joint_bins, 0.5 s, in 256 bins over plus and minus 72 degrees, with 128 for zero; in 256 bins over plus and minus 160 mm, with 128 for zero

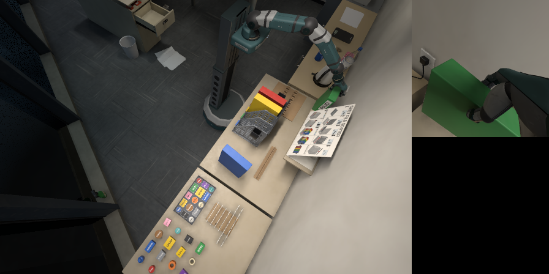R joints -8 68 59 15 7, 802 125 1092, 0 8 -100, 100 4 1, 50, tips 15 15 124, 21 80 125, 4 80 125. Torso joints 910. Base. Camera 508 -1169 2286, -20 31 -93, 79 61 3

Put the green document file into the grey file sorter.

129 107 172 105 128 94 128 128 128 128 128 128 128 128 128 128 128 128 128
